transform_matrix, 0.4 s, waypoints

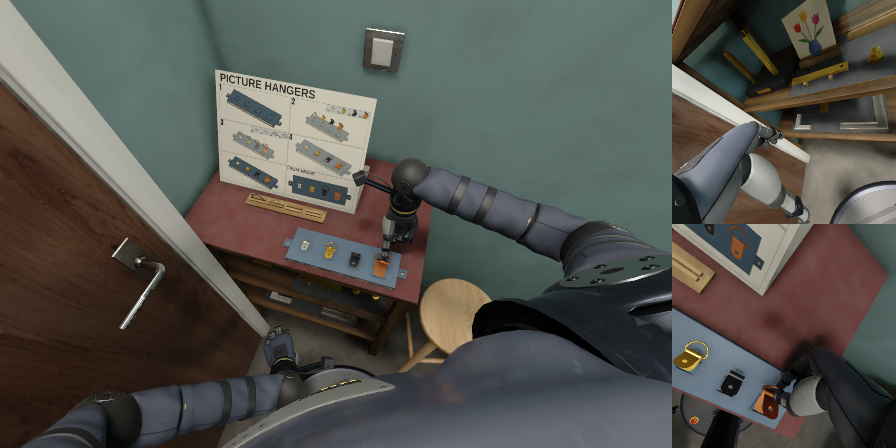R 373 -258 900, -53 42 -74, 52 -52 -67, 0, tips 15 39 124, 16 54 126, 6 44 71, -10 41 62, -21 40 56. L 291 45 641, 0 0 -100, -100 0 0, 96, tips 15 12 123, 21 -106 124, 4 -106 125, -13 -107 122, -28 -104 102. Base. Head -21 57. Camera 115 -26 1536, 50 -20 -84, -37 -93 0
right matrix: 0.668 0.522 -0.530 0.373 0.742 -0.522 0.420 -0.258 -0.057 -0.674 -0.736 0.900; gripper: 0.000; thumb: 0.015 0.039 0.124; index: 0.016 0.054 0.126; middle: 0.006 0.044 0.071; ring: -0.010 0.041 0.062; little: -0.021 0.040 0.056
left matrix: 0.001 -1.000 -0.001 0.291 -1.000 -0.001 0.000 0.045 0.000 0.001 -1.000 0.641; gripper: 0.096; thumb: 0.015 0.012 0.123; index: 0.021 -0.106 0.124; middle: 0.004 -0.106 0.125; ring: -0.013 -0.107 0.122; little: -0.028 -0.104 0.102
base: 0.000 0.000 0.000
head: -0.375 1.003

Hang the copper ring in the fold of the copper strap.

right matrix: 0.668 0.523 -0.529 0.376 0.742 -0.522 0.420 -0.259 -0.056 -0.674 -0.737 0.902; thumb: 0.015 0.037 0.124; index: 0.016 0.056 0.126
base: 0.001 0.000 0.001
head: -0.359 0.987
